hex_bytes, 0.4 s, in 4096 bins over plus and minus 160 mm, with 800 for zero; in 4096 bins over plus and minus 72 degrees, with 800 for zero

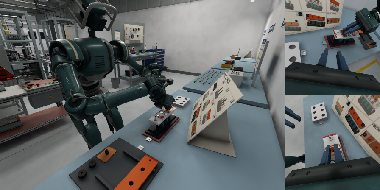R 138 329 630, 45 73 51, 75 -1 -66, 12. L 130 305 801, 22 59 -77, -90 -19 -40, 28. Base. Camera 428, 0 38 92, 100 -1 0

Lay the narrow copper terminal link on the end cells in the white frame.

8008008007FD8047FEC6C800800800800800800BF4800800800
